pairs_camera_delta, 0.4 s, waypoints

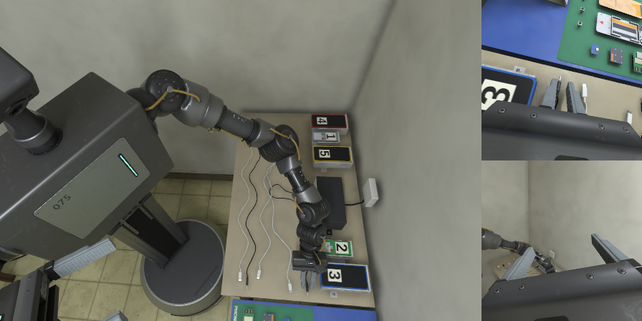R -161 147 344, 86 -43 26, 45 44 -78, 110. L 230 426 971, 1 95 32, -100 -2 9, 19. Base. Camera 1104, -7 -51 -86

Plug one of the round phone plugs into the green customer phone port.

R: position x=+0 y=+0 z=+0 | L: position x=+4 y=+13 z=+15 rotation rx=+0.0 ry=+0.3 rz=+0.4 | base forward=+0 left=+0 turn_left=+0.0
